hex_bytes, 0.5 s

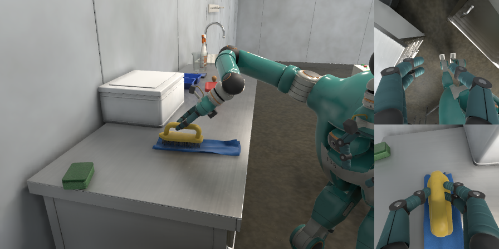R -22 381 893, -73 67 11, 21 7 98, 21, tips 0 -19 145, 12 21 146, -12 17 145. L 376 325 509, -1 100 -1, -35 0 94, 50, tips 0 34 145, 12 -33 147, -12 -32 146. Camera 462, 0 39 92, 100 0 0

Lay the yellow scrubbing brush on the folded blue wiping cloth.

9287BA6C981880C7EE7268006B18098009348028009888068008008008008008009B2800800800800800800800800800
